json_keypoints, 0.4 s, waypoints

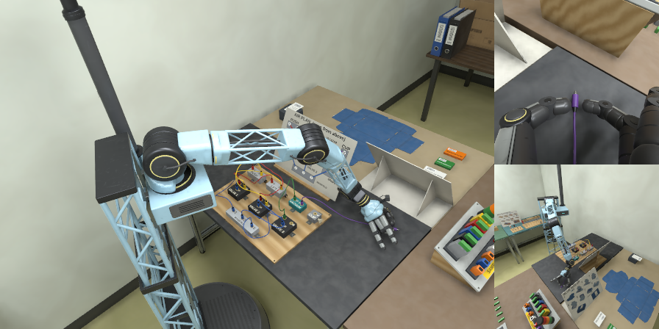R 929 -128 17, 52 -56 -64, -64 -76 15, 17, tips 0 -21 158, 30 123 158, 0 19 160, -30 125 157. Camera 100 -960 1393, 17 74 -66, 94 -32 -11
{"arm": {"points": [866.6, -60.7, 93.9, 940.9, -114.5, 14.4, 917.6, -142.3, 19.9], "thumb": [0.0, -21.0, 157.8], "index": [30.3, 123.5, 158.1], "middle": [0.0, 19.0, 160.4], "ring": [-30.3, 124.8, 156.7]}}

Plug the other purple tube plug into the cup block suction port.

{"arm": {"points": [868.6, -63.1, 82.2, 943.2, -116.7, 2.7, 919.7, -144.7, 8.2], "thumb": [0.0, -21.6, 157.9], "index": [30.3, 124.3, 158.0], "middle": [0.0, 19.6, 160.5], "ring": [-30.3, 125.7, 156.2]}}
